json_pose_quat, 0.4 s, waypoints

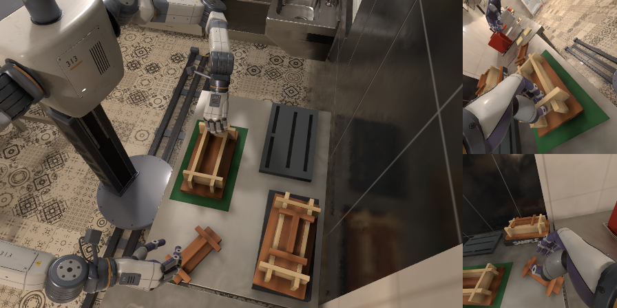R 590 -306 194, 0 77 -64, 100 0 0, 27, tips 15 25 124, 21 68 125, 4 68 125, -12 68 121, -28 70 109. L 457 133 76, 10 0 -100, -23 97 -2, 7, tips 16 -35 124, 21 -57 125, 4 -57 125, -13 -56 122, -27 -54 109. Base. Camera 812 -410 945, -25 46 -85, 88 48 1
{"right": {"position": [0.590, -0.306, 0.194], "rotation": [0.298, -0.640, -0.641, -0.301], "gripper": 0.027, "thumb": [0.015, 0.025, 0.124], "index": [0.021, 0.068, 0.125], "middle": [0.004, 0.068, 0.125], "ring": [-0.012, 0.068, 0.121], "little": [-0.028, 0.070, 0.109]}, "left": {"position": [0.457, 0.133, 0.076], "rotation": [0.050, -0.114, 0.992, -0.005], "gripper": 0.007, "thumb": [0.016, -0.035, 0.124], "index": [0.021, -0.057, 0.125], "middle": [0.004, -0.057, 0.125], "ring": [-0.013, -0.056, 0.122], "little": [-0.027, -0.054, 0.109]}, "base": [0.000, 0.000, 0.000]}

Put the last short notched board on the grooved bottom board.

{"right": {"gripper": 0.028, "thumb": [0.015, 0.025, 0.125]}, "left": {"position": [0.457, 0.133, 0.067], "gripper": 0.000, "thumb": [0.016, -0.051, 0.118], "index": [0.020, -0.046, 0.121], "middle": [0.004, -0.052, 0.123], "ring": [-0.013, -0.053, 0.121]}}
